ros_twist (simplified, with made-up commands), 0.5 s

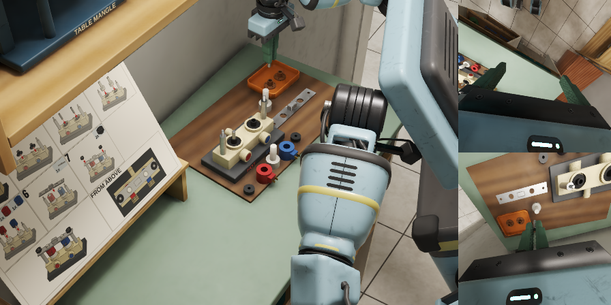R 560 -379 169, 0 0 -100, 41 91 0, 7. L 331 155 301, 0 0 -100, 0 100 0, 110. Base. Camera 320 846 1110, 19 -68 -71, -97 -26 -1

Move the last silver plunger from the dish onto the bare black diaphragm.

right_twist: {linear: {x: 0.009, y: 0.211, z: -0.007}, angular: {x: 0.00, y: 0.00, z: 0.00}}
right_gripper: {position: 0.007}
left_twist: {linear: {x: 0.000, y: 0.000, z: 0.000}, angular: {x: 0.00, y: 0.00, z: 0.00}}
left_gripper: {position: 0.110}
cmd_vel: {linear: {x: 0.000, y: 0.000}, angular: {z: 0.000}}
